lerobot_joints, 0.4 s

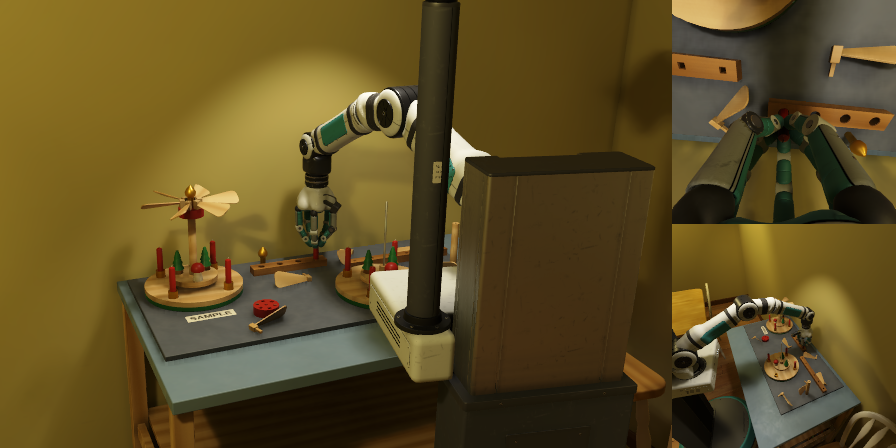R joints -17 59 58 0 63 -37, 731 208 79, 0 0 -100, 58 81 0, 11, tips 0 -13 147, 12 -4 148, 8 10 148, -8 11 148, -13 -4 148. Torso joints 647. Base. Camera -1111 563 772, 92 -20 -33, -21 -98 2
{"j1.pos": -17.1, "j2.pos": 59.0, "j3.pos": 58.2, "j4.pos": 0.0, "j5.pos": 62.6, "j6.pos": -37.3, "grip.pos": 7, "thumb_x.pos": 0.0, "thumb_y.pos": -13.3, "thumb_z.pos": 147.3, "index_x.pos": 11.9, "index_y.pos": -3.9, "index_z.pos": 148.0, "middle_x.pos": 7.8, "middle_y.pos": 10.5, "middle_z.pos": 147.8, "ring_x.pos": -8.4, "ring_y.pos": 11.3, "ring_z.pos": 147.8, "little_x.pos": -13.2, "little_y.pos": -4.3, "little_z.pos": 147.8, "t1.pos": 646.8, "forward.pos": 0.0, "left.pos": 0.0, "turn_left.pos": 0.0}

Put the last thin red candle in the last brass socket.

{"j1.pos": -17.1, "j2.pos": 57.8, "j3.pos": 57.9, "j4.pos": 0.1, "j5.pos": 64.1, "j6.pos": -37.4, "grip.pos": 0, "thumb_x.pos": 0.0, "thumb_y.pos": -0.3, "thumb_z.pos": 140.3, "index_x.pos": -5.1, "index_y.pos": 2.1, "index_z.pos": 137.0, "middle_x.pos": -2.2, "middle_y.pos": -2.5, "middle_z.pos": 137.8, "ring_x.pos": 2.9, "ring_y.pos": -4.2, "ring_z.pos": 136.4, "little_x.pos": 1.9, "little_y.pos": 0.6, "little_z.pos": 136.8, "t1.pos": 646.8, "forward.pos": 0.0, "left.pos": -0.1, "turn_left.pos": 0.0}
